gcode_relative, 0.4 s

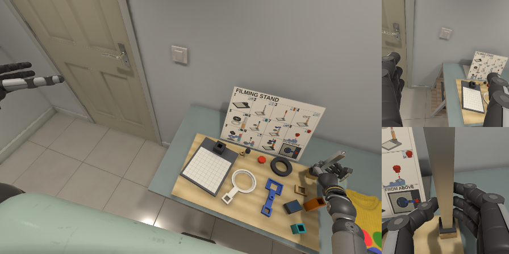R 596 -471 897, 92 -16 -36, -17 -99 0, 15, tips 0 -17 144, 23 16 146, 0 16 146, -23 16 146. L 398 488 1336, 88 -30 -36, -23 -95 23, 126, tips 0 76 145, 23 -74 147, 0 -74 147, -23 -74 147. Base. Camera 123 19 1632, 58 15 -80, 25 -97 0

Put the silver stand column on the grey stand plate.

T1 G91 G1 X-0.7 Y0.4 Z3.4 A0.0 B0.0 C0.0 S0.5
